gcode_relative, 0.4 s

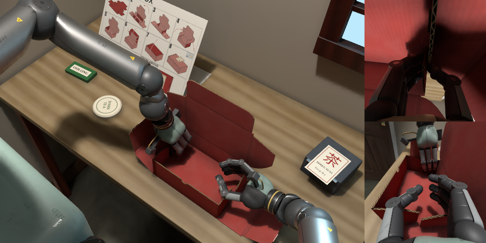R 544 -81 84, 1 97 -25, 97 5 22, 12, tips 0 -14 143, 23 16 146, 0 16 146, -23 16 146. L 567 106 41, 29 -7 -96, 0 100 -7, 0, tips 0 10 145, 23 -8 147, 0 -6 147, -23 -6 147. Base. Camera 66 -349 990, 47 41 -78, 65 -76 -1

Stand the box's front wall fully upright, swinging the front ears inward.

T1 G91 G1 X0.0 Y0.0 Z0.0 A0.0 B0.0 C0.0 S17.9
T1 M100 (thumb) 0.0 -1.7 0.2
T1 M100 (index) 0.0 1.1 0.0
T1 M100 (middle) 0.0 1.3 0.7
T1 M100 (ring) 0.0 1.2 0.2
T2 G91 G1 X0.3 Y-1.1 Z0.9 A0.0 B0.0 C0.0 S2.3
T2 M100 (thumb) 0.0 4.4 0.2
T2 M100 (index) 0.0 -4.0 0.5
T2 M100 (middle) 0.0 -4.6 0.7
T2 M100 (ring) 0.0 -2.0 0.1
